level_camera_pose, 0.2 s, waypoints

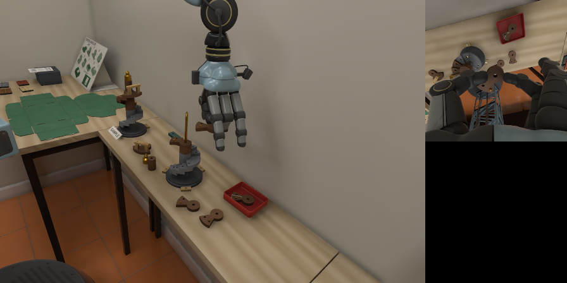R 33 317 629, 4 100 -7, 40 -8 -91, 28, tips 0 -28 158, 30 95 176, 0 23 160, -30 100 175. Camera 550, 4 50 86, 100 -9 0
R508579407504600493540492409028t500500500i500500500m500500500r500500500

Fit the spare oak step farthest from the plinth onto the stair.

R499574415504600493552492415014t500508497m500488494
